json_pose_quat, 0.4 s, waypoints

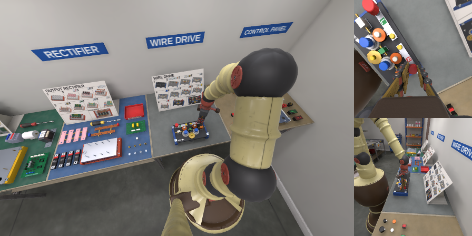R 436 -103 949, 0 0 -100, 86 -51 0, 25. Base. Camera 43 176 1730, 50 -12 -86, -23 -97 0
{"arm": {"position": [0.436, -0.103, 0.949], "rotation": [0.000, -0.869, -0.494, 0.000], "gripper": 0.025}, "base": [0.000, 0.000, 0.000]}

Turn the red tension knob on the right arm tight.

{"arm": {"position": [0.435, -0.103, 0.948], "rotation": [0.000, -0.996, -0.093, 0.000], "gripper": 0.017}}
